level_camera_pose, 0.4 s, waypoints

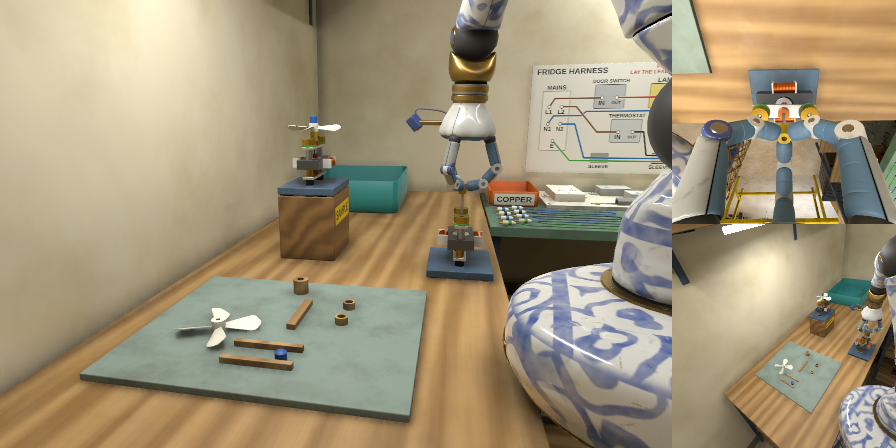R 219 148 842, -2 100 1, 70 1 72, 8, tips 0 -12 132, 11 6 132, -10 6 132. Base. Camera 290, 0 24 97, 100 1 0
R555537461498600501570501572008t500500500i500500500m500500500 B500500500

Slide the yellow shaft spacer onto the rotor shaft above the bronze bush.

R555541461498600501570501572000t500506496i491495494m509496494
